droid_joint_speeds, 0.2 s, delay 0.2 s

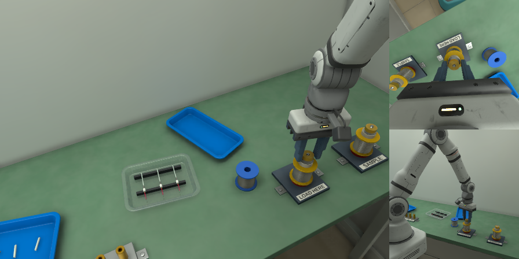R joints 19 31 119 0 30 168, 490 -147 102, 0 0 -100, 13 99 0, 34. Torso joints 536. Base. Camera 113 195 608, 72 -16 -68, -26 -96 -5

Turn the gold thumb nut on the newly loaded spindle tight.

[0.00, 0.00, 0.00, 0.00, 0.00, -1.92, 0.69, 0.000, 0.000, 0.000, 0.00]
